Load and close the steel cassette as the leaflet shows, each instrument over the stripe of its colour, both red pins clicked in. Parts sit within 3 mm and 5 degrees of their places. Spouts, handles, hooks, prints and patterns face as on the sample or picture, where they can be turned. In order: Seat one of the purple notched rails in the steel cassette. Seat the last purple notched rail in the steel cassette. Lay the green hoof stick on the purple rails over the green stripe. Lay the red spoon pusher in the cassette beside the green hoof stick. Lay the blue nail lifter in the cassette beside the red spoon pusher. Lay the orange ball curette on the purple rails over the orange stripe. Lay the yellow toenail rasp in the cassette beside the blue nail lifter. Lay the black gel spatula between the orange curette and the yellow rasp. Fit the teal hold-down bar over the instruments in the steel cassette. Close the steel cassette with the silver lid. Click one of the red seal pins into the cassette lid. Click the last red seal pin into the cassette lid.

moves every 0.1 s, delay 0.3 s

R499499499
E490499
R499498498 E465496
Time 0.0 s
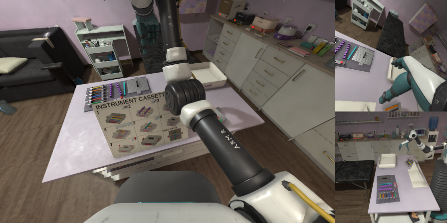C552 R478555377500600500501500600096t515488623i521606624m504606625r487607622l472604602e511563305 E500550

E431492
E400488
E384486
E386486
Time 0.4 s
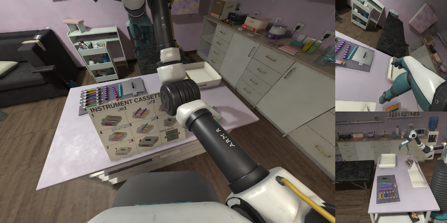C551 R472555376500600500497500600096t515488623i521606624m504606625r487607622l472604602e508563306 E497550

E407488
E441493
hold
hold
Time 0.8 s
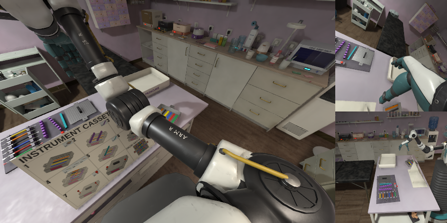C548 R403557344500600499449500586096t515488623i521606624m504606625r487607622l472604602e469564300 E468546

hold
hold
hold
hold
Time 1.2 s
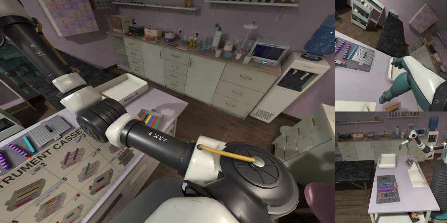C547 R387557328500600499437500578096t515488623i521606624m504606625r487607622l472604602e458565295 E460545

hold
Ri499500500m500493500r500499500
Ri497500500m500467494r500480501l501492504
Ri495500500m501445473r501448487l503463506
Ri495500500m502449457r502437457l507439486
Rm502472461r502458447l506447460
Rr502486461l505473456
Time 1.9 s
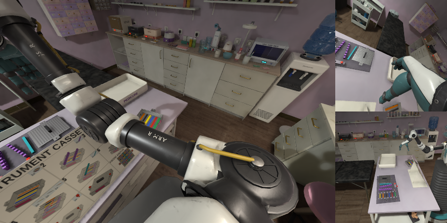C547 R387557328500600499437500578092t515488623i519606624m504584623r487594623l472599605e458565295 E460545

Rm500497492r501499487l501496474
Rm500500494r500500498l500500491
Rr500500498
Rl500500498
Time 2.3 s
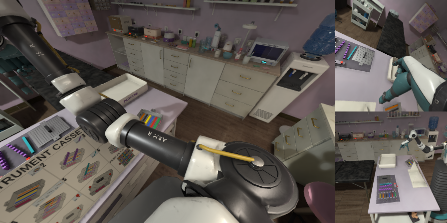C547 R387557328500600499437500578072t515488623i515605624m506544579r490540570l479538567e458565295 E460545

Rr500500498l500500498
Rr500500498
Rl500500498
hold
hold
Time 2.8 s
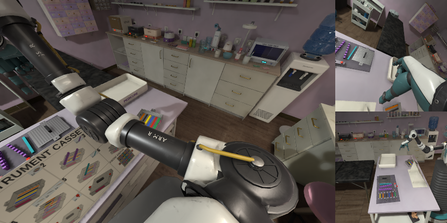C547 R387557328500600499437500578072t515488623i515605624m506544574r490540567l479538561e458565295 E460545

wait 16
B500501501
B501504507
B502508517
B504514528
B505520537
B506525547
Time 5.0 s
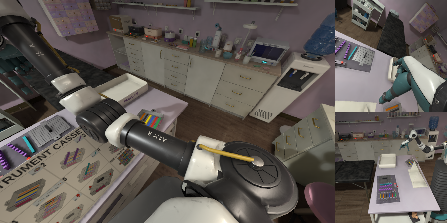C547 R387557328500600499437500578072t515488623i515605624m506544574r490540566l478539560e457565294 E460545

B507529555
B507533563
B508536569
B508539574
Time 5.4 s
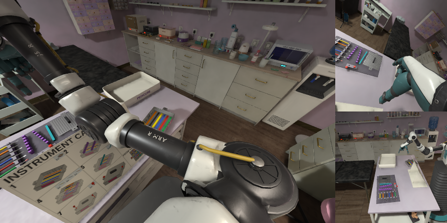C547 R386557328500600499437501577072t515488623i515605624m506544574r490540566l478539560e457564294 E460545

B508540576
B508541578
B509542581
B509543581
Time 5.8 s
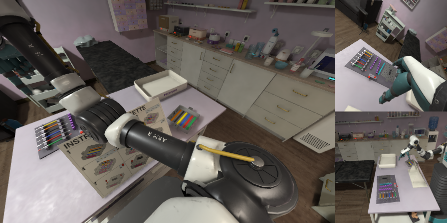C547 R387557328500600499437500577072t515488623i515605624m506544574r490540566l478539560e457565294 E460545

B508541577
B508538572
B507536568
B507532562
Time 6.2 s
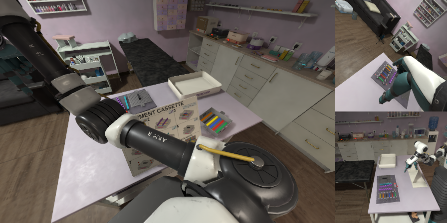C547 R387557328500600499437501577072t515488623i515605624m506544574r490540566l478539560e458565294 E460545

B506528555
B506524546
B505520537
B503514527
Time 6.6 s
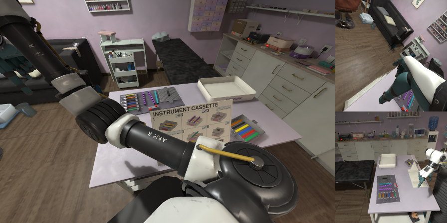C547 R387557328500600500437500578072t515488623i515605624m506544574r490540566l478539560e459565294 E460545

B502508516
B502504506
B505506500
B512514499
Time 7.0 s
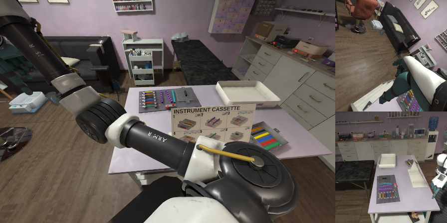C547 R387557328500600500437501578072t515488623i515605624m506544574r490540566l478539560e459565295 E460545

B521524500
B529533500
B535540500
B540545500
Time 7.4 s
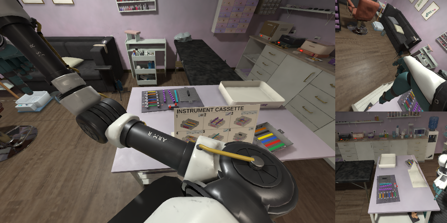C547 R386557328499600499437500578072t515488623i515605624m506544574r490540566l478539560e455565295 E460545

B542547500
B542548499
B540546499
B537542500
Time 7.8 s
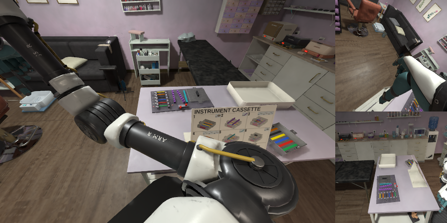C547 R386557328500600500437500577072t515488623i515605624m506544574r490540566l478539560e454564294 E460545

B533537500
R503498499 B527530500
B519521500
B510512500
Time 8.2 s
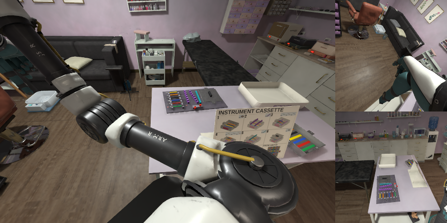C547 R387557328500600499437500578072t515488623i515605624m506544574r490540566l478539560e459565294 E460545

hold
hold
hold
hold
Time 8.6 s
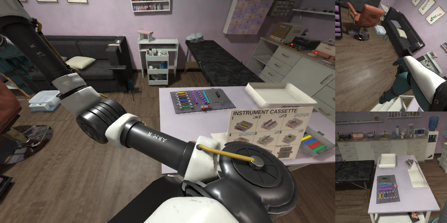C547 R388558328501600499437501578072t515488623i515605624m506544574r490540566l478539560e460565294 E460545

hold
hold
hold
hold
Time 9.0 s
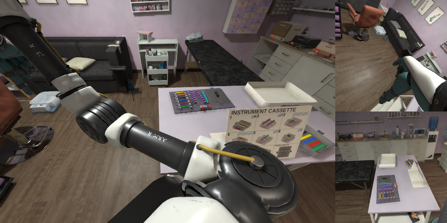C547 R387557328500600500437500577072t515488623i515605624m506544574r490540566l478539560e457565295 E460545

hold
hold
hold
hold
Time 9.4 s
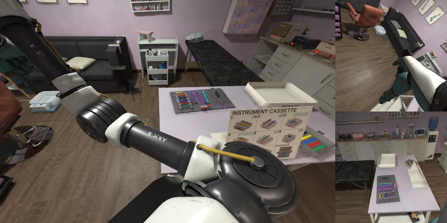C547 R387557328500600499437500578072t515488623i515605624m506544574r490540566l478539560e458565295 E460545

R500500499
R500506499e500508501
R500516499e499517502
R500525500e498526502
R499527501499500499500e498527503
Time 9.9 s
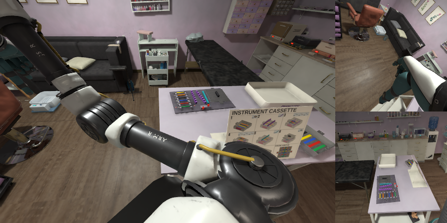C547 R387557328500600499437500577072t515488623i515605624m506544574r490540566l478539560e458565295 E460545

R498529502e498527503
R498530502499500499500e498528503
R498525501499500499500e498524504
R499516500e498516505
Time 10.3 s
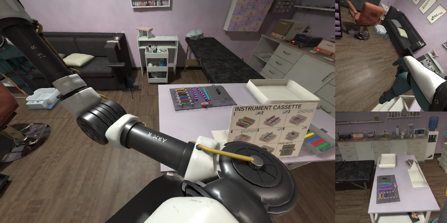C547 R388559327500600499437501577072t515488623i515605624m506544574r490540566l478539560e459567293 E460545

hold
hold
hold
hold
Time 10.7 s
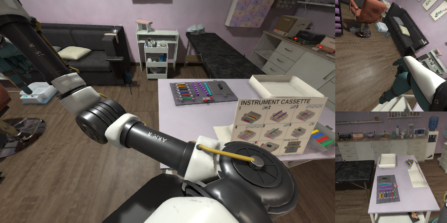C549 R389561326502600497437504578072t515488623i515605624m506544574r490540566l478539560e460567292 E460545

hold
hold
hold
hold
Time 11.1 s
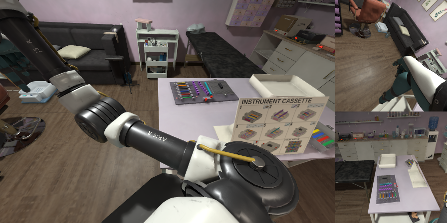C549 R389560326502600497437503578072t515488623i515605624m506544574r490540566l478539560e460566292 E460545

hold
hold
hold
hold
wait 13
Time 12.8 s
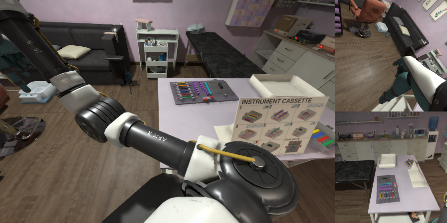C549 R389560326502600497437503578072t515488623i515605624m506544574r490540566l478539560e460567292 E460545

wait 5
R502501506500504501500t500508502i500486502
R503504517501510502500t500512502i500483502
R507509536502519504500t500511501i500485501
R512513552504527506500t500511500i500489500
R517514561506531507500t500509500i500489500
R520513562507531508500t500510500i500489500
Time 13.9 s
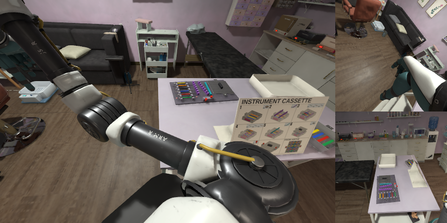C549 R390562331500600498444502583056t515497625i515591626m506544574r490540566l478539560e460567293 E460545

R523512561509531508500t500510500i500489500
R526510559511529508500t500509500i500488500
R529508557512528508500t500509500i500488500
R532506557514527508500t500509500i500494500
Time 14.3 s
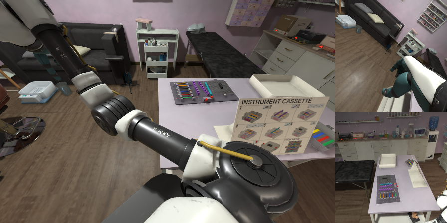C549 R397568356490599508485491598037t515509625i515578626m506544574r490540566l478539560e465570299 E460545

R535504555515525508500t500510500i500495500
R537503553516524508500t500512500
R540499551518523509500t500507498i501490497m500500499r500501499l500501499
R542497549520521508500t500505499i500499499m500500501r500501500l500501500
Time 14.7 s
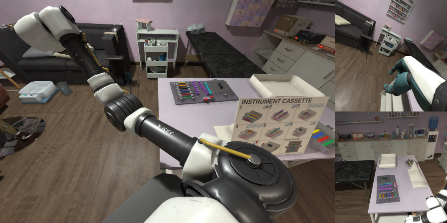C549 R410572382487595530526474593020t515520625i515566626m506544574r490540566l478539560e469573305 E460545

R545494547522519508500
R546491546523518508500i499504501m500500501r500500501
R547488543525516507500
R548485540527514506500
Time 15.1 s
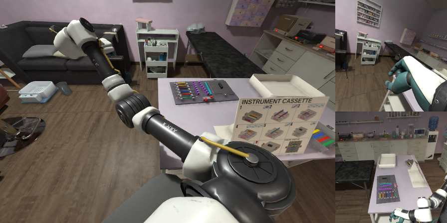C549 R427572404490582557556458571008t515529624i516561624m506544574r490540565l478539560e475577310 E460545

R549482537529511506500
R549478535531507505500
R550476533533503503500
R550473532535498501500
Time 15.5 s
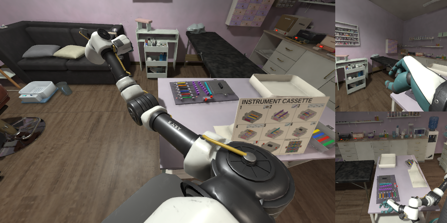C549 R448566423499555583573444539009t515530624i515563625m506544575r490540566l478539560e482581315 E460545

R544473527534492499500
R536475522531486497500
R527482517525481495500
R521489514519478493500
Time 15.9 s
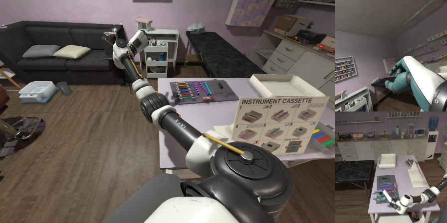C549 R468555438499512599575435509009t515530624i515563625m506544575r490540566l478539560e492585320 E460545

R516498512511477493500
R512506511503478492500
R511510510498479492500
R512518510494483491500
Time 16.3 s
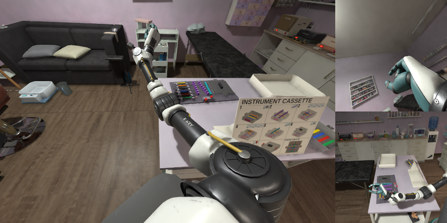C549 R478548446472482594567426506009t515530624i515563625m506544575r490540566l478539560e503588325 E460545

R514526511489488491500
R514531512487492490500
R516533511486493489500
R519541511483494487500
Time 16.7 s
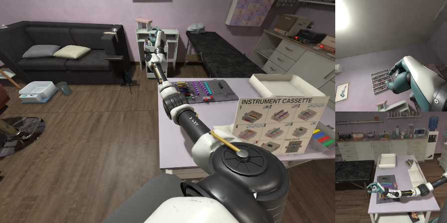C549 R481555451446491584553420527009t515530624i515563625m506544575r490540566l478539560e513589328 E460545

R522547509481495485500
R525551505479495485500
R528553501477495485500
R533553497475495487500
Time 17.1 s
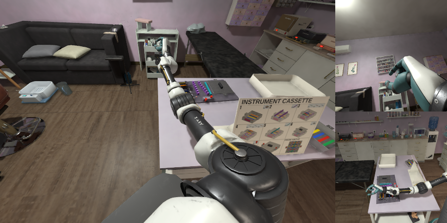C549 R488573457439520577537421549009t515530624i515563625m506544575r490540566l478539560e520590329 E460545

R537549493473498490500
R544544490471503494500
R550539489469509497500
R555533487471515499500
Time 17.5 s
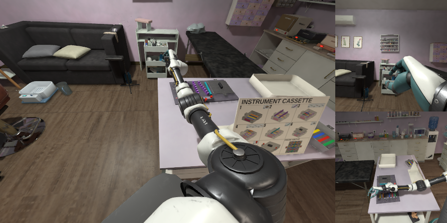C549 R501597457441554560519437576009t515530624i515563625m506544575r490540566l478539560e529590330 E460545

R557528485473520499500
R559523483475524499500
R561518481477527499500
R561514479480530498500
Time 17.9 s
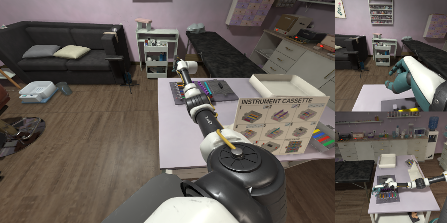C549 R522615452450577540530473591009t515530624i515563625m506544575r490540566l478539560e537590330 E460545

R562509477483532497500
R561503474486534496500
R560499472489535495500
R551495473493532495500
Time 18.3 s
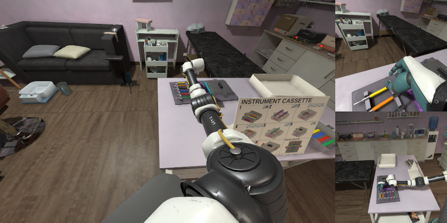C549 R545623446463588531560497580009t515530624i515563625m506544575r490540566l478539560e542590329 E460545

R541493477496527495500
R526493483497518496500
R515494488498511497500
R506496493500505498500
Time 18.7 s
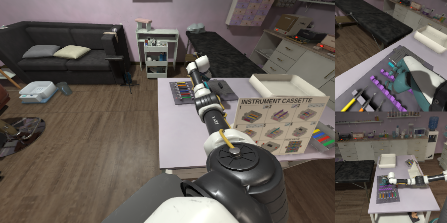C549 R572624434485594530592503538009t515530624i515563625m506544575r490540566l478539560e546589329 E460545

R502497496
R500498498500500500500
hold
hold
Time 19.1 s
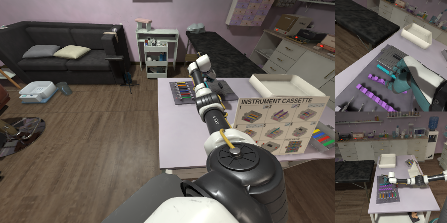C549 R578623431493595530597500525009t515530624i515563625m506544575r490540566l478539560e547588329 E460545

hold
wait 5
R499497496
R499496495
R500495495
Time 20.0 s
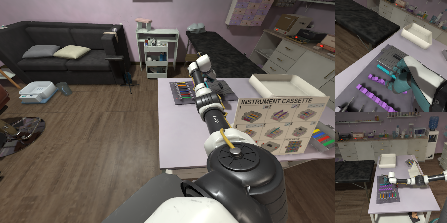C549 R579623431492595530597500525009t515530624i515563625m506544575r490540566l478539560e547588330 E460545

hold
hold
hold
R500503496
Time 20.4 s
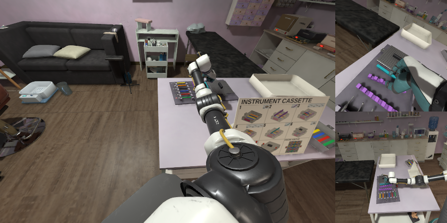C549 R578622430492595530597500525009t515530624i515563625m506544575r490540566l478539560e548589329 E460545

R500509495
R501517493
R502523492
R501523493
R500518496t499504500i500496500
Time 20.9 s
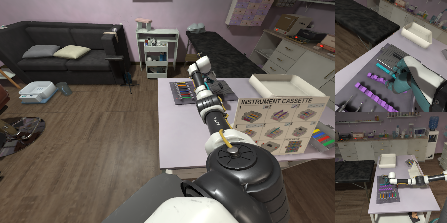C549 R579625429493595530597500525009t515530624i515563625m506544575r490540566l478539560e548590328 E460545

R500512497
R500506497t500504500
R500502497t500504500i500496500
Ri500496500
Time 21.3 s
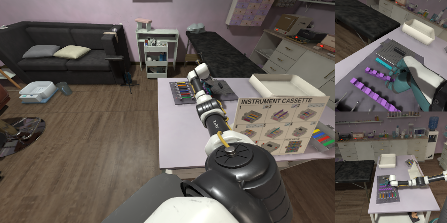C549 R579634428492595530597500525006t515531624i515561625m506544575r490540566l478539560e549594326 E460545

Rt500499500i500499500
Rt501503499i501497499m500500499r500500499l501500499
Rt501507498i501494498m500500497r500500497l501500497
R499495498
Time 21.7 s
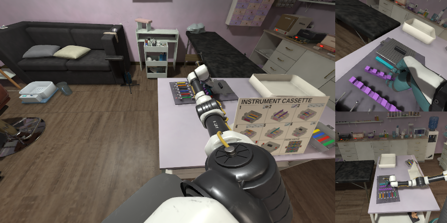C549 R579636428492595530597500525003t515533624i516559626m506544575r490540566l478540560e549595326 E460545

R499489498i501494498m500500497r500500497
R500478498t500507498m500500497r500500497l500500498
R500467497m500500497l500500498
R501454498501498500500m500500497r500500497l500500498
R501443498501496500500m500500497r500500497l500501498
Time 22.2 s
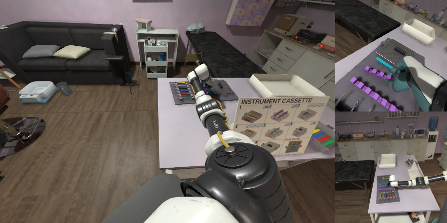C549 R579634428492595530597500525001t515535624i516558625m506544571r490540563l479540557e549595326 E460545

R500436499500493500500
R500434500499491500500t501506498m500500497r500501498l500501498
R500434501500488500500
R501435501500486500500
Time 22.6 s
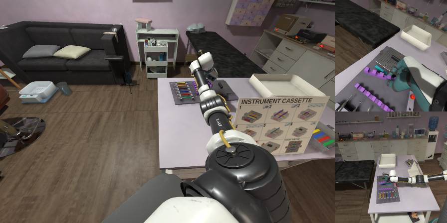C549 R579618428492595530596500527001t515535624i516558625m506544568r490540560l479540555e553591327 E460545

R502435502500482500500m500500499r499502499
R502436503500479500500
R501442504501477500500
R500453504501477500500
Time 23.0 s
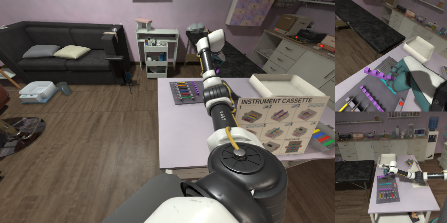C549 R579588429486595527589500545001t515535624i516558625m506544565r490541558l478541553e553579331 E460545

R500468503500480500500
R500485501500484500500
R500496500501490500500
hold
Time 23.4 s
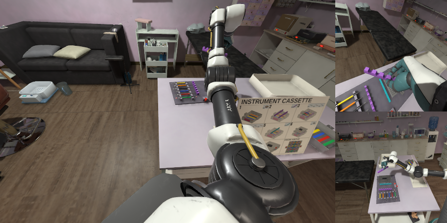C549 R579569431479595522573500568001t515535624i516558625m506544565r490543557l478541553e549561335 E460545

R500498497501499500500
hold
hold
Rt502506499
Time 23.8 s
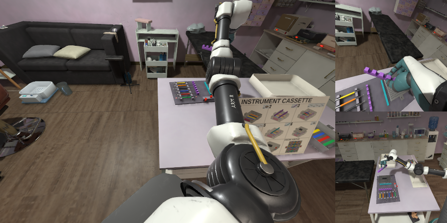C549 R579566433475595519561500579001t515535624i516558625m506544565r490543557l478541553e549552335 E460545

R500499497
B499499498
B496496489
B492491476
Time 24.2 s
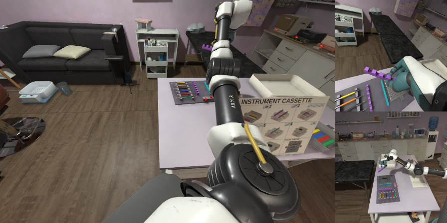C549 R579566433475595519561500579001t515535624i516558625m506544565r490543557l478541553e549553335 E460545

R503498496500500500500 B487486463
R504499496 B482481452
B478477443
B475475435
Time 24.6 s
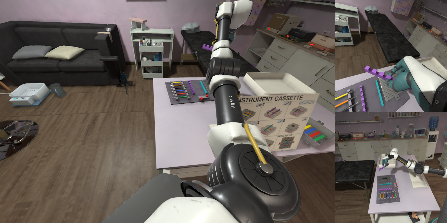C549 R580566433476595519561500579001t516535624i516558625m506544565r490543557l478541553e549553335 E460545

B472473429
B471472425
B471471423
B472472426
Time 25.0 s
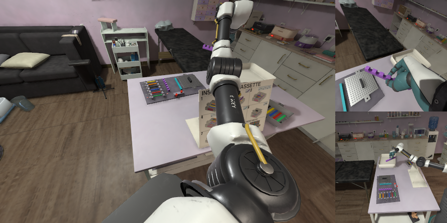C549 R580566432476595519561500579001t516535624i516558625m506544565r490543557l478541553e550553334 E460545

B473474430
B475476436
B479479445
B484483456
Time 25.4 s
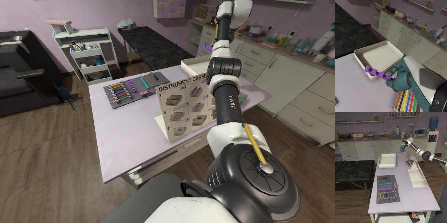C549 R579566432475595519561500579001t516535624i516558625m506544565r490543557l478541553e544553336 E460545

B488488467
B493492479
hold
hold
